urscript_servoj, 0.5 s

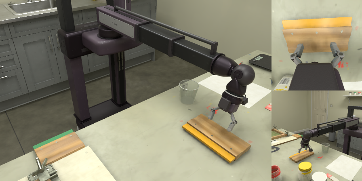R joints 0 204 187 -22 -90 89, 921 -79 914, 0 -38 -93, -100 -1 0, 70. Torso joints 595. Camera 1270 -705 1493, -68 49 -55, 59 80 -1
servoj([0.0061, 0.204, 0.187, -0.3886, -1.5699, 1.5582])
rq_move(1)
set_torso([0.595])

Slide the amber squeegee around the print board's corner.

servoj([0.0072, 0.204, 0.187, -0.3864, -1.5689, 1.5554])
set_torso([0.566])
